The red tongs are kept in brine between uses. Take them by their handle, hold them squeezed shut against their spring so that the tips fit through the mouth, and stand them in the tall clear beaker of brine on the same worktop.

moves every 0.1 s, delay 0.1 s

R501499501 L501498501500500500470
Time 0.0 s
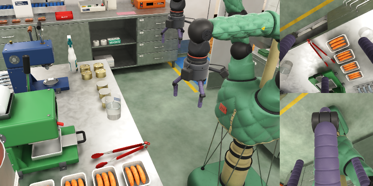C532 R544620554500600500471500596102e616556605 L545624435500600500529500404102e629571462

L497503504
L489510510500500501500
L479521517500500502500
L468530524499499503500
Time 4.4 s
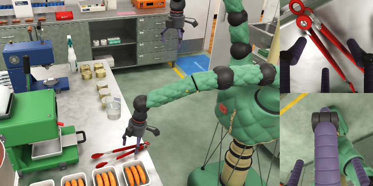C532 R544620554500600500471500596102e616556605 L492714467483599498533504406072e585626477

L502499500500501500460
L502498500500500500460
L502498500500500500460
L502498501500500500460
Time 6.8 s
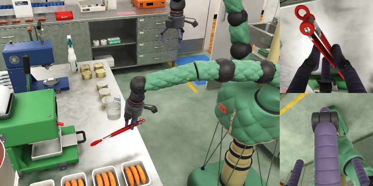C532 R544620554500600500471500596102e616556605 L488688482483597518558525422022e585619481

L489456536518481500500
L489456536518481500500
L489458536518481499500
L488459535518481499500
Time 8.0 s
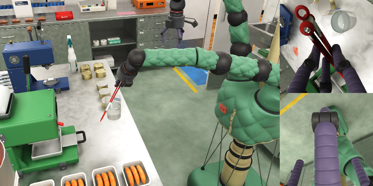C532 R544620554500600500471500596102e616556605 L474652514462575554587548495022e585614489

L487468526518481500500
L487470524518481499500
L487471523518481499500
L488473520518481499500
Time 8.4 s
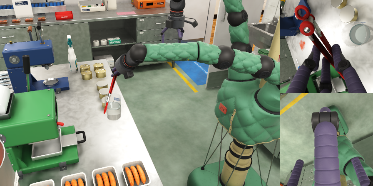C532 R544620554500600500471500596102e616556605 L469642523451565558586545523022e587608490

L488475519518481500500
L489476517517481500500
L490478516517481500500
L490481513517481499500
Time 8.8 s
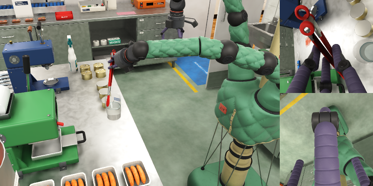C532 R544620554500600500471500596102e616556605 L465635529439554558579537549022e590602491

L491483512518481499500
L492485510518481499500
L493487507518481500500
L494489505517481500500
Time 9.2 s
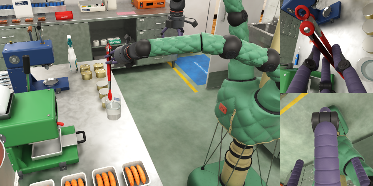C532 R544620554500600500471500596102e616556605 L461631532428543554567524570022e593597492

L494491503517481499500
L495493502518481499500
L496495500517481499500
L498498498515483499500
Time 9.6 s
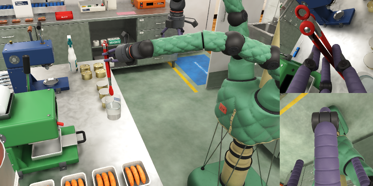C532 R544620554500600500471500596102e616556605 L459629534418535545551508586022e595595494

L500499497511487499500
L501499498507492500500
hold
hold
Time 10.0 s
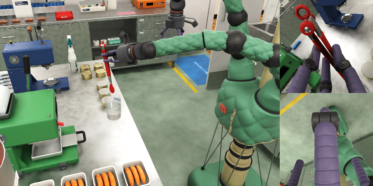C532 R544620554500600500471500596102e616556605 L458629533413531539540499592022e596594495

hold
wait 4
L503498498
hold
hold
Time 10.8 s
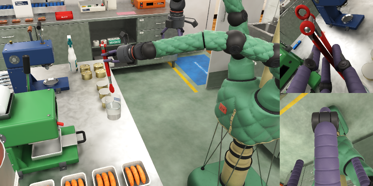C532 R544620554500600500471500596102e616556605 L458629533413531538540499592022e597594495

L502498499
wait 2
L503510499
L503523499
L503541499
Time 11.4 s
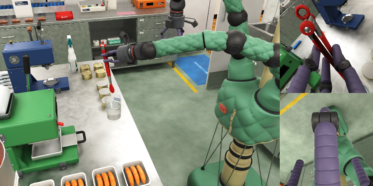C532 R544620554500600500471500596102e616556605 L458630533413531538540498592022e597596495

L502553499
L502562500
L502564500
L503558499
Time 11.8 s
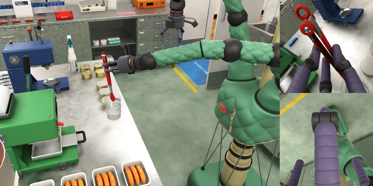C532 R544620554500600500471500596102e616556605 L458648533413531539540499592022e596610497

L503550500
L503539500
L502528499
L502516499
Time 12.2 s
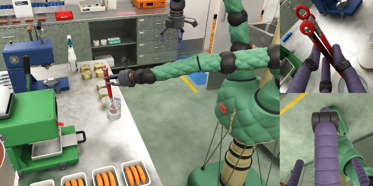C532 R544620554500600500471500596102e616556605 L458664533413531539540499592022e596623499

hold
hold
hold
hold
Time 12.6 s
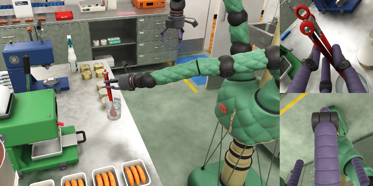C532 R544620554500600500471500596102e616556605 L458667533413530538540498592022e596624499

L502501500500500500540
L502501500500500500540
L502501500500500500540
L502501500500500500540
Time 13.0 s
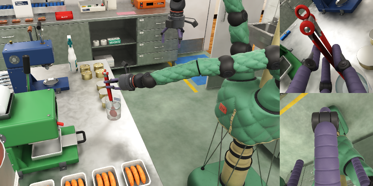C532 R544620554500600500471500596102e616556604 L458667533413530538540498592022e596624499

L502500500500500500540
L502500500500500499535
hold
hold
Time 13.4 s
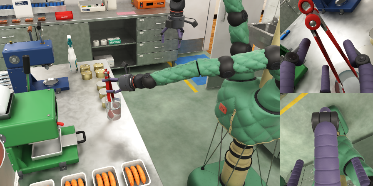C532 R544620554500600500471500596102e616556605 L458667533413531538540498592062e595624499

hold
hold
L503497499
L511495496
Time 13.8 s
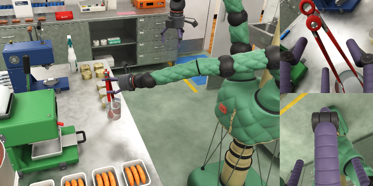C532 R544620554500600500471500596102e616556605 L458667533413531538540498592070e595624499

L521492491
L535487485
L546483481
L553481478
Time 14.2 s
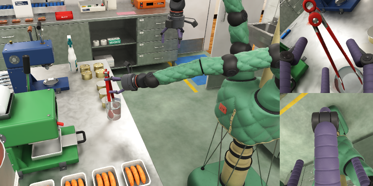C532 R544620554500600500471500596102e616556605 L465665530413531538540498592070e604620496

L554481477
L547485480
L538488485
L524493491
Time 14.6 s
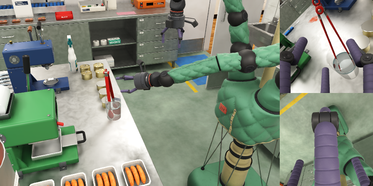C532 R544620554500600500472500596102e616556604 L481660523413531538540499592070e618613491

hold
hold
hold
hold
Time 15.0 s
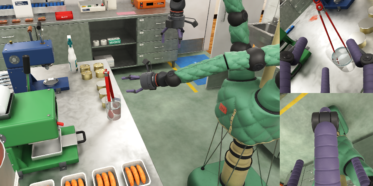C532 R544620554500600500471500596102e616556604 L485659522413531538540498592070e621612491

hold
hold
hold
hold
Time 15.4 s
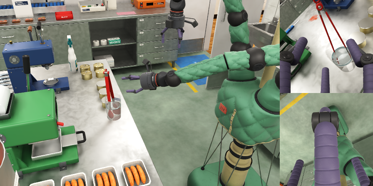C532 R544620554500600500471500596102e616556604 L485659521413531538540498592070e621612490

hold
hold
hold
hold
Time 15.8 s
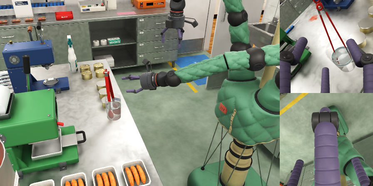C532 R544620554500600500471500596102e616556604 L485659522413531538540498592070e621612490

hold
hold
hold
hold
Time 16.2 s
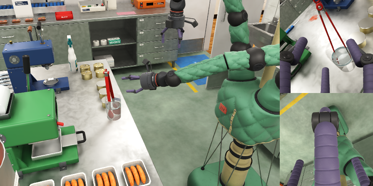C532 R544620554500600500471500596102e616556604 L485659522413531538540498592070e621612490

done
